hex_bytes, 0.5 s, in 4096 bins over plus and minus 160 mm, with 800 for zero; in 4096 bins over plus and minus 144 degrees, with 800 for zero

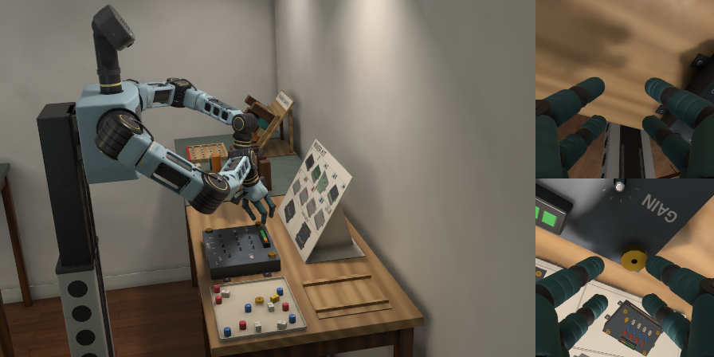R -56 820 1913, 22 96 19, -68 1 73, 32, tips 19 -24 131, 19 24 131, -19 23 131, -19 -23 131. L -140 766 2059, -17 98 -11, 53 -1 -85, 31, tips 18 24 131, 19 -24 131, -19 -24 131, -19 24 131. Base. Camera 902, -2 34 94, 100 4 0

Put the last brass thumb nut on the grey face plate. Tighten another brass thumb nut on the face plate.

BFA43B6677727FC634B7980080080080080080080080080080080080071FD508B7800800800B86800800800800800800800800800800800800800800800
